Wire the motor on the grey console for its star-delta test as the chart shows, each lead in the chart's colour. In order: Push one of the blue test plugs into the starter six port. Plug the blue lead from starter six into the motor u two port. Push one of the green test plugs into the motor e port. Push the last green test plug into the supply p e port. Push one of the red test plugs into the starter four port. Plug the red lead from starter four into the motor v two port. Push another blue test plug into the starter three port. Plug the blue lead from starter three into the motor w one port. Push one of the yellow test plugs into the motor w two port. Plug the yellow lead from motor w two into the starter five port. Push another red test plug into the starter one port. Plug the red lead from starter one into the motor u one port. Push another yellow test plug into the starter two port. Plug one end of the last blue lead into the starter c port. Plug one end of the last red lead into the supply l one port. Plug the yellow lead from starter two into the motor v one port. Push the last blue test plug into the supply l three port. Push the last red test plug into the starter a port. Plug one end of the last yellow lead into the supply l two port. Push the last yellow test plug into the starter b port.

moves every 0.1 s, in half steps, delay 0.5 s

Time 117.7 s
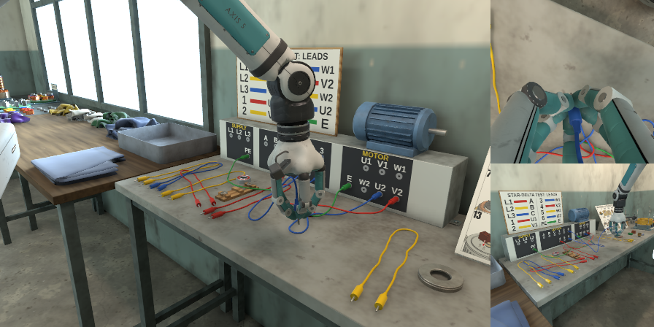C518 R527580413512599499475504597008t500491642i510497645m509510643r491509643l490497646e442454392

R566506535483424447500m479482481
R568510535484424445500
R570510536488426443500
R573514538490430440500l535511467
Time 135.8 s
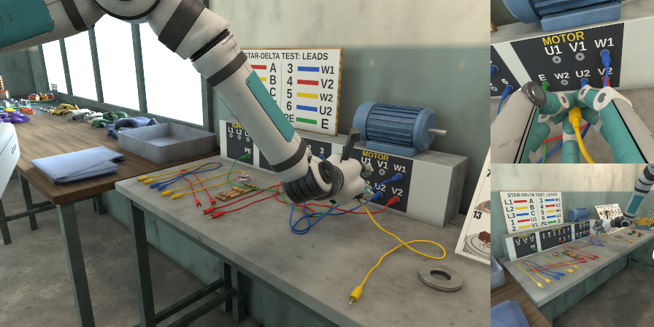C518 R564578448560527575510591459007t500491641i510497646m510510643r491508643l491497644e461482387

R503506507500500500500
hold
hold
R498500499
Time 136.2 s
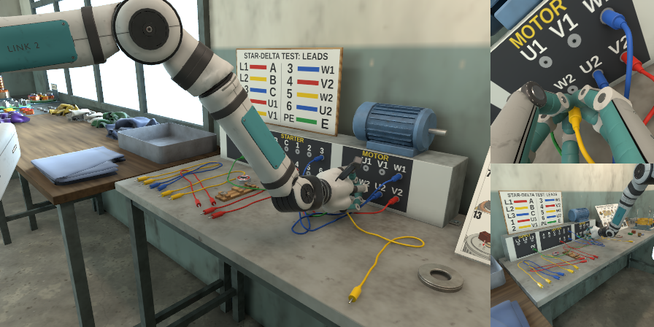C518 R569590464571521567485598485007t500491641i510497646m510510643r491508643l491497644e462497401

R502500501
R504500505
R507500507
R507500507
R505498506
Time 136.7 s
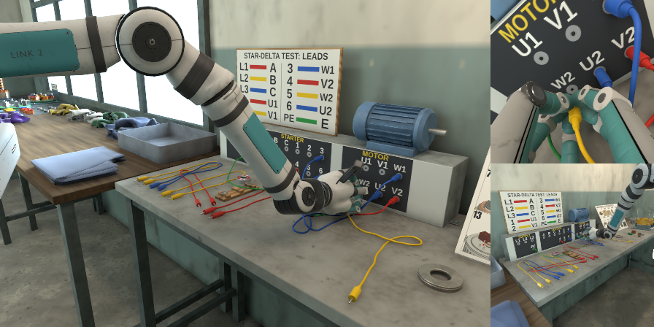C518 R570592466571521567485598485007t500491641i510497646m510510643r491508643l491497644e462501402

R504496505
R504498505
R507498505
R507498505
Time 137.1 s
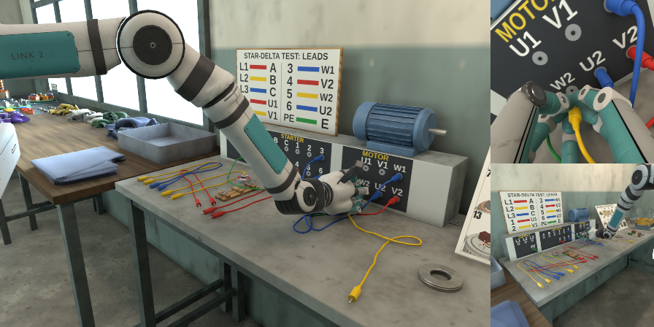C518 R571593467571522567485598485007t500491641i510497646m510510643r491508643l491497644e462503403

R505500503
R503506502
R505506503
R507504507
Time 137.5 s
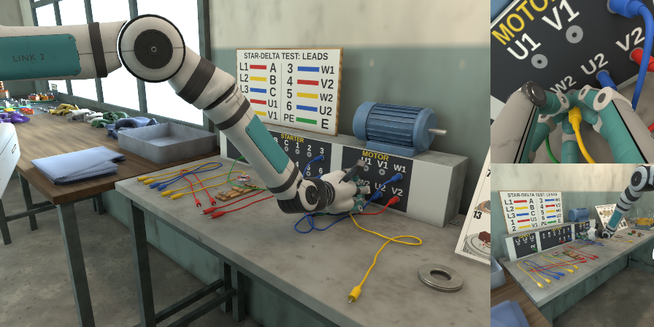C518 R572593468571522567485598485007t500491641i510497646m510510643r491508643l491497644e462504403

R509504508
R510504510
R510504510
R498498499
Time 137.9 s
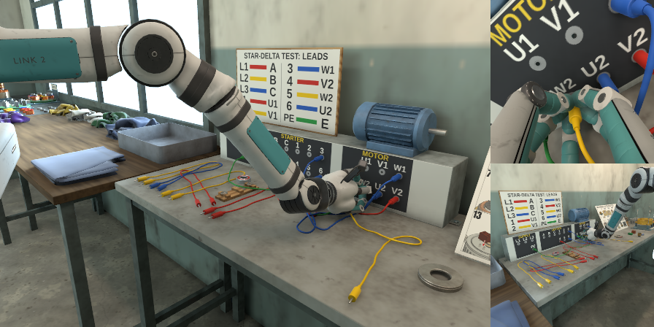C518 R573593469571521567485598485007t500491641i510497646m510510643r491508643l491497644e462506404

R498500499
hold
hold
hold
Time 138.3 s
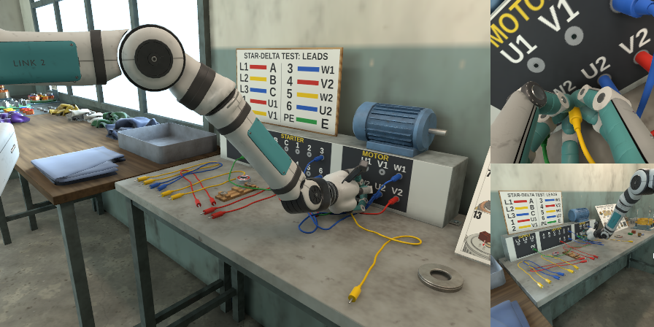C518 R574593470571521567485598485007t500491641i510496645m510510643r491508643l491497644e462508404

hold
R500502500t500516488i464512467m480476475r521476473l534511469
R502504501t500525479i456515449m475468459r527468457l542514452
Rt500526477i456515446m474468457r527467454l543514449
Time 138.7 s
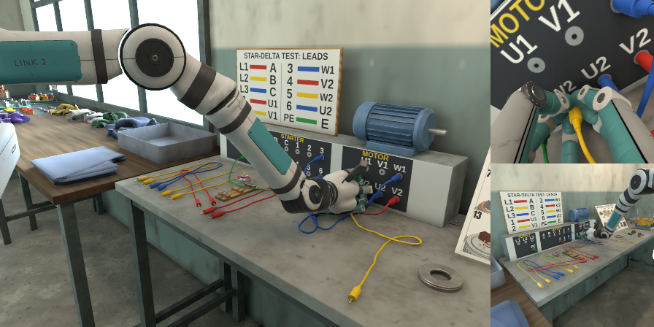C518 R574593470571521567485598485007t500491641i510496646m510510643r491508643l491497644e462507404

R505506503i456515446m474468457
R507506507
R509504508
R512504511
R513504513
R514504515
R514504512
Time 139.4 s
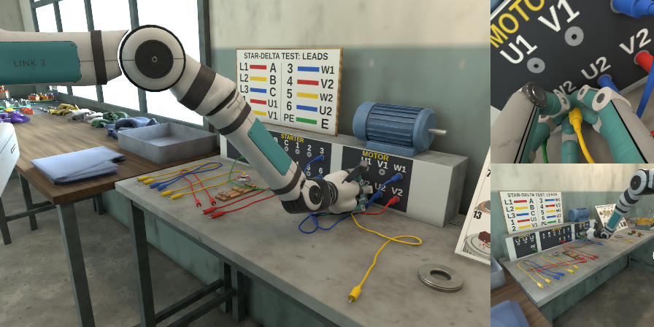C518 R574593470571521567485598485006t500492640i509496645m510509643r491507643l491497644e462508404

R516504516
R519504518
R522504520
R502504501i457514448r528467454
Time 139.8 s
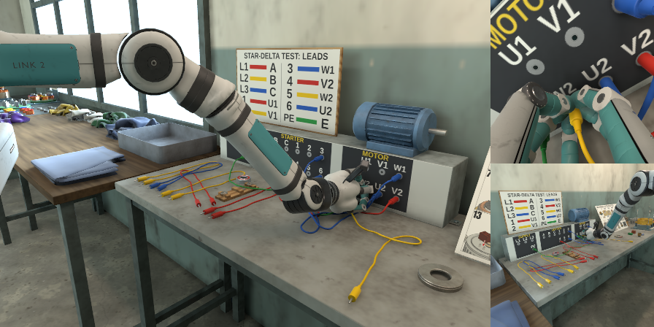C518 R575594471571521567485598485006t500493640i509497645m510508642r490508643l491497644e462509404

hold
R503504502
hold
hold
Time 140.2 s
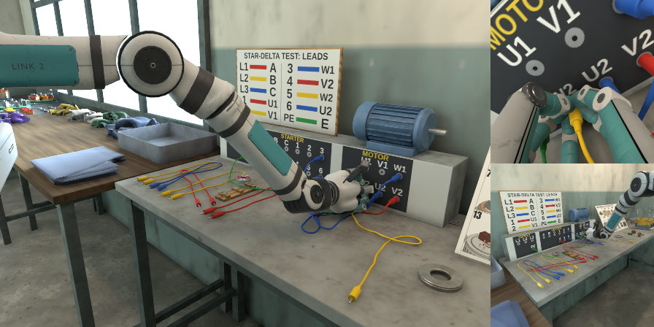C518 R575594471571521567485598485006t500493640i509497644m510508642r490508643l491497644e462510404

hold
R500504500t500523480i458514451m474470460r527468457l541513453
R497504498t500512491i471510473m481480478r519479476l528509474
Rt500495503i497502495m495499498r505499497l503501496
